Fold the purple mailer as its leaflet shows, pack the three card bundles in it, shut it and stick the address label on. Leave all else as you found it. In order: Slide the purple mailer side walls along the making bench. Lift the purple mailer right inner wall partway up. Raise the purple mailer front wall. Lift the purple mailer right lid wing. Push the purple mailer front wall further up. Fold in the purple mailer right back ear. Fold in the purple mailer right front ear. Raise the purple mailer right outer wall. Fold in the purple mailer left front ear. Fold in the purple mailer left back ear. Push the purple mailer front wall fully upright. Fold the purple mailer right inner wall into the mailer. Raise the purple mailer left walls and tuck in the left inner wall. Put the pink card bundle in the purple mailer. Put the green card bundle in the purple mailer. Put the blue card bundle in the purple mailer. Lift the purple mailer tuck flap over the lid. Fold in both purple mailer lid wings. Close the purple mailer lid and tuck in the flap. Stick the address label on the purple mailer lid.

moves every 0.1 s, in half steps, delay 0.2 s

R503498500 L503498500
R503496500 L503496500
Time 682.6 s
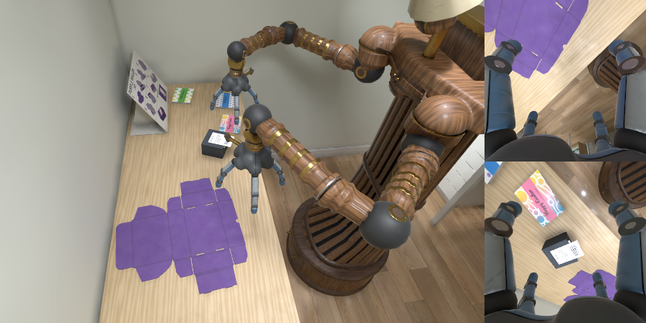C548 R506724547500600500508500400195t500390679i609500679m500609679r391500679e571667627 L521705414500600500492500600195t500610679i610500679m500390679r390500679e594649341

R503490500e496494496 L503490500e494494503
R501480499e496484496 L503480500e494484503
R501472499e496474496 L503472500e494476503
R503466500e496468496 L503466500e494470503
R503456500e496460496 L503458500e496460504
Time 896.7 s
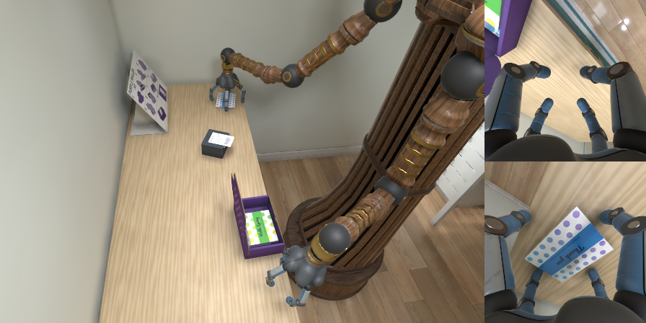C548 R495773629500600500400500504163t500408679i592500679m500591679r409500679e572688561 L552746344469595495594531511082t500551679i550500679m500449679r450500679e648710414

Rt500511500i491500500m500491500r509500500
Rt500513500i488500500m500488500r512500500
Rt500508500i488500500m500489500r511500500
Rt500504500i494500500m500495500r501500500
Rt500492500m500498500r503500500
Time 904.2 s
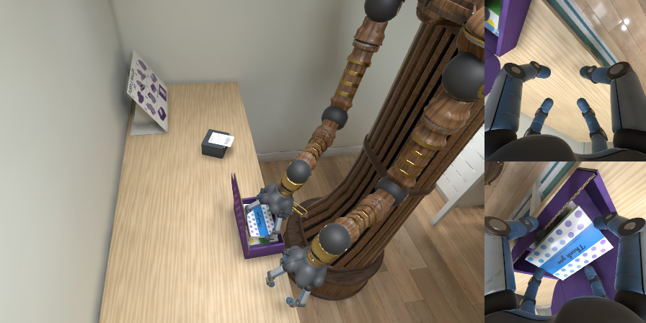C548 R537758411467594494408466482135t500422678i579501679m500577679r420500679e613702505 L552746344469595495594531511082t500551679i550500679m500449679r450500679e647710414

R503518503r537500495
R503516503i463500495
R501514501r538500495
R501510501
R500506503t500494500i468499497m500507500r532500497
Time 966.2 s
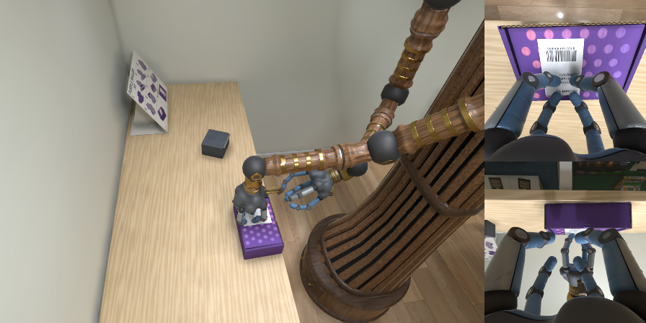C548 R563745433417553485475440424062t500458679i540500679m500540679r459500679e678684526 L522756413499600500582501443031t500525679i525499678m499475679r474499679e625664421

R487486560505502466500 L514510503
R488484558505500466500 L516510504500498497500r499502501
R488484558508500466500 L517510505m502498501r500503501
R485486558508502466500 L518510504m503498501
R485486558506502465500 L517508503m504499501r501503501
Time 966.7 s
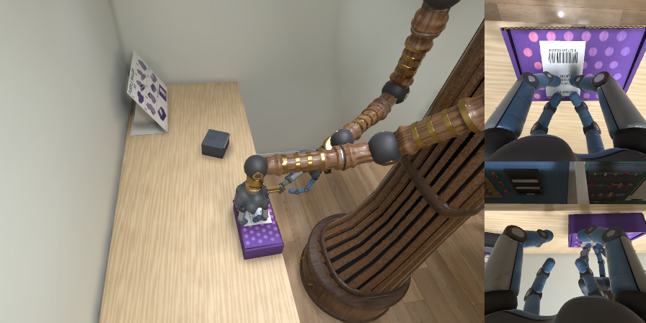C548 R560742450437577489458454421069t500456679i545500679m500545679r455500679e680683530 L524755414499600499583501444032t500525679i525499678m496473679r473499680e627665421

R485486558506502465500 L518508501m504499501
R484486560508502466500 L518508501m504499501r501503500
R485486558508502466500 L517508500i500501501
R485486558506502465500 L517508500m503500500
R487488554507502467500 L517508500m504500500
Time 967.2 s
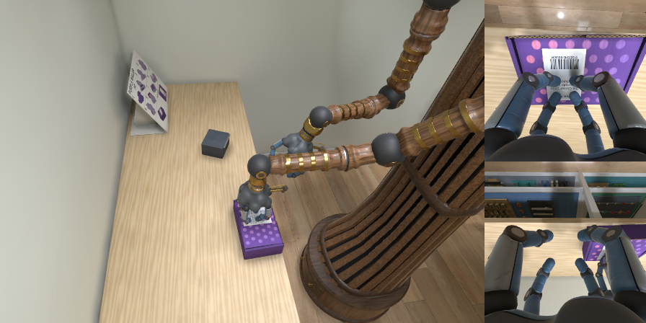C548 R557739467464593494446474420070t500456679i545500679m500545679r455500679e674685522 L526756415499600499583501444032t500525679i525500678m499473680r475501680e630667421

R492492534504502479500 Lm504501500r499500500
Lr499500500
hold
R501498499503500500500 Lm501500500r499500500
Lr499500500
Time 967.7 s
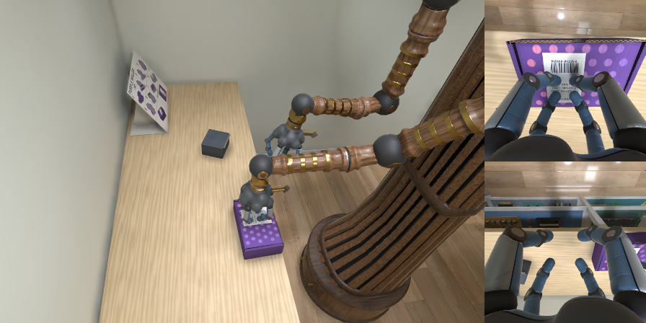C548 R556738476483598496442487420070t500456679i545500679m500545679r455500679e665686513 L528756415499600500583501444030t500524679i524500679m501475679r476501679e632668421

L508506500t500501500i501500500
L518506501r499500500
L530506504m500500501
L534506505
L534506505m500499501r500500501e524512504
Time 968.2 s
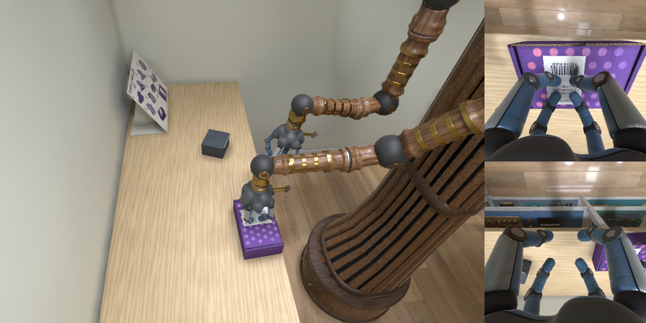C548 R555738476483599497442488420070t500456679i545500679m500545679r455500679e664686513 L530756415499600500583500444029t500525679i524500679m501475678r475500678e633669421

L535504504e525512502
L533504504e523510497
L521504501e510504498
Lm501498501
L504492499
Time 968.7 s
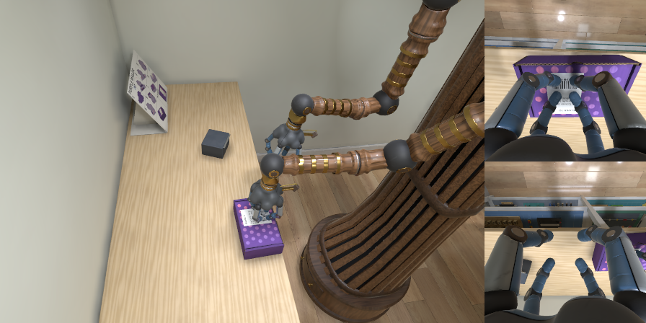C548 R555737476483599497442488420070t500456679i545500679m500545679r455500679e664686513 L537756417499600500583501444030t500525679i525500679m500476679r475500679e642673421

L504480499
L503462500m500500499
L507452493t500502500i502500500m499498499r498500499
L523462464500500503500t500508500i508500500m499493500r492500500
L541478431500500506500t500513500i513500500m500487500r487500500
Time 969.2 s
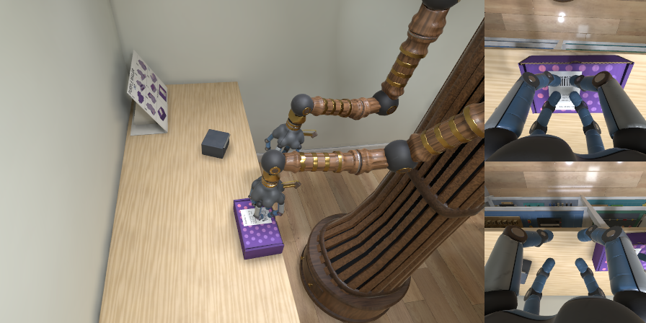C548 R555738476483599497442488420070t500456679i545500679m500545679r455500679e664686513 L538749417500600500583500444032t500526679i525500679m500474679r475500679e643674421

L551486416500500506500t500516500i517500500m500483500r483500500
L552488411500500506500t500512500i513500500r487500500
L550488414500500506500e552522450
L551488416500500506500e549518450
L550488417499500504500
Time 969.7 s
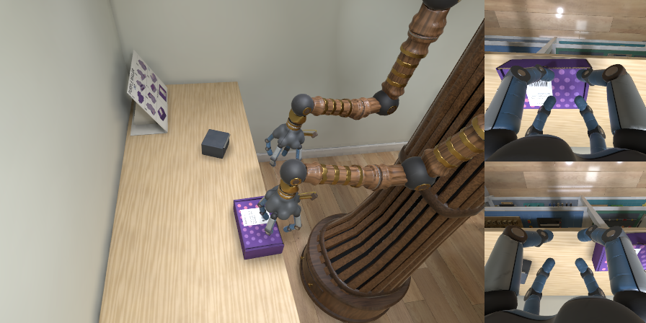C548 R556737476483599497442488420070t500456679i545500679m500545679r455500679e664686513 L549744398494600499583505444067t500544679i543500679m500457679r457500679e655681409

L551486416499500504500
L551486416500500506500
L550486417500500506500
L550486417499500507500
L550488417499500507500
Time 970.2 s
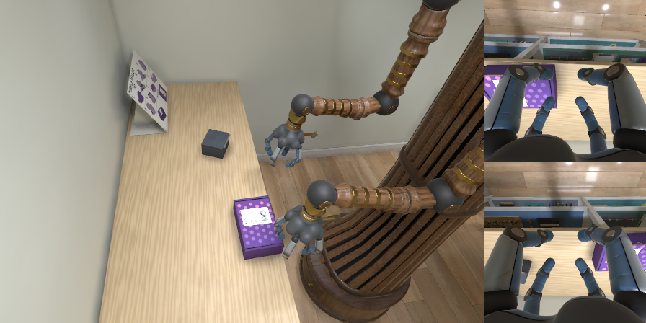C548 R555737476483599497442488420070t500456679i545500679m500545679r455500679e664686513 L562741375488599498582509444070t500545679i544500679m500455679r455500679e671685391

L550488417500500506500
L545486424500500506500
L529490456e529496467
L511496486
hold
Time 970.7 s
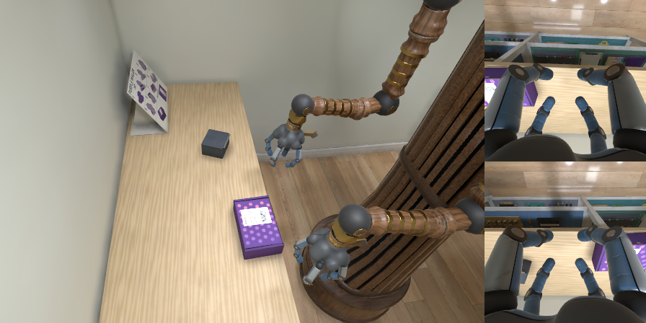C548 R555737476483599498442488420070t500456679i545500679m500545679r455500679e664686513 L574737353482598497582513444070t500545679i544500679m500455679r455500679e686685373

hold
hold
hold
L503498503
L503498506
hold
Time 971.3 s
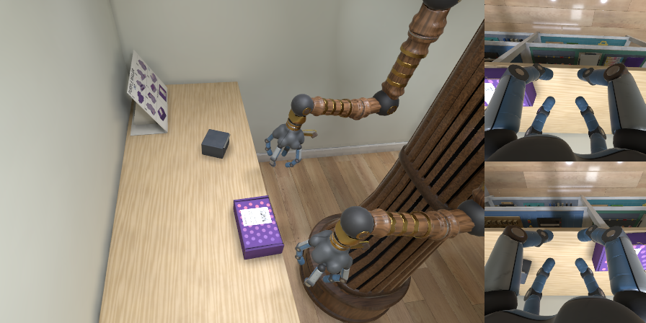C548 R555738476483599498442488420070t500456679i545500679m500545679r455500679e664686513 L574737352483598498582513444070t500545679i544500679m500455679r455500679e688685372

hold
hold
hold
hold
hold
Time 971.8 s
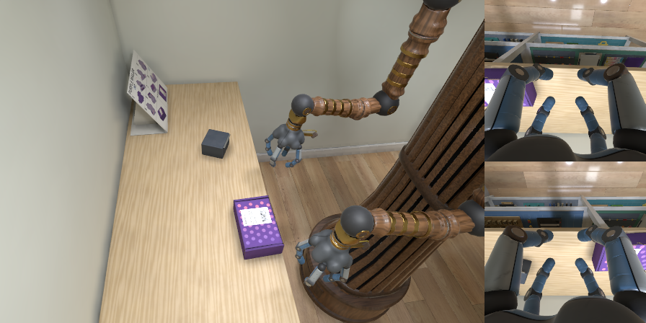C548 R555737476483599498442488420070t500456679i545500679m500545679r455500679e664686513 L574737353483598498582513444070t500545679i544500679m500455679r455500679e688685371

hold
hold
hold
hold
hold
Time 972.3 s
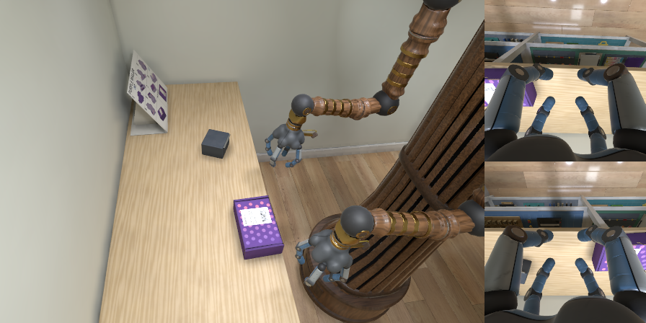C548 R555737476483599498442488420070t500456679i545500679m500545679r455500679e664686513 L574737353483598498582513444070t500545679i544500679m500455679r455500679e688685371

done
